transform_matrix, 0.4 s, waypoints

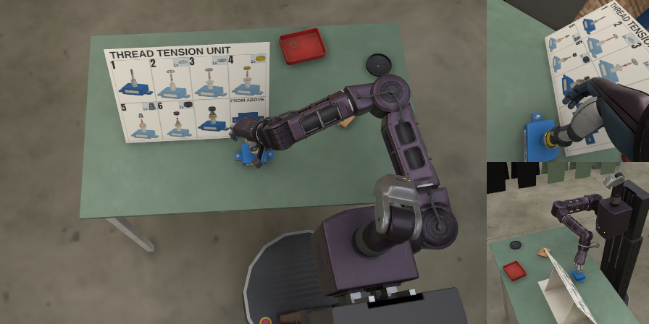R 398 200 100, 0 0 -100, 73 68 0, 41, tips 14 11 105, 20 64 105, 6 64 105, -8 34 55, -18 33 50. Base. Camera -66 281 1278, 33 -6 -94, -15 -99 0
matrix: -0.684 0.730 0.004 0.398 0.729 0.684 -0.005 0.200 -0.006 0.000 -1.000 0.100; gripper: 0.041; thumb: 0.014 0.011 0.105; index: 0.020 0.064 0.105; middle: 0.006 0.064 0.105; ring: -0.008 0.034 0.055; little: -0.018 0.033 0.050
base: 0.000 0.000 0.000

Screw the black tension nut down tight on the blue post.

matrix: -0.741 0.672 0.007 0.419 0.672 0.741 -0.004 0.197 -0.008 0.001 -1.000 0.099; gripper: 0.034; thumb: 0.012 0.017 0.104; middle: 0.005 0.064 0.105; little: -0.017 0.033 0.050
